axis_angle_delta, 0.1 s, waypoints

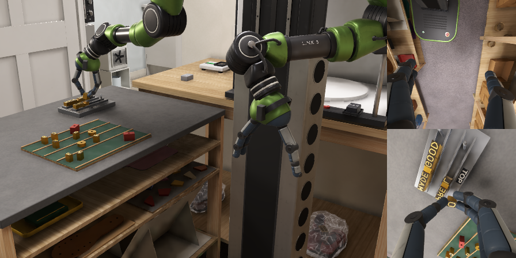R 87 -701 91, 4 -15 -99, -65 75 -14, 11, tips 0 -15 145, 12 11 146, -12 14 147. L 223 189 139, 0 0 -100, 0 100 0, 126, tips 0 75 145, 12 -74 147, -12 -74 147. Base. Camera 955 642 533, -69 -63 -36, -68 74 0

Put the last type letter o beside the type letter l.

right position: -3.7 -3.4 -1.4; rotation: -0.17 0.01 -0.99 10.5; gripper: 0.0; thumb: 0.0 0.4 -0.1; index: 0.0 0.1 0.0; middle: 0.0 -0.5 -0.1
left position: 0.0 0.0 0.0; rotation: -0.01 0.07 1.00 0.3
base: -0.1 0.0 0.0
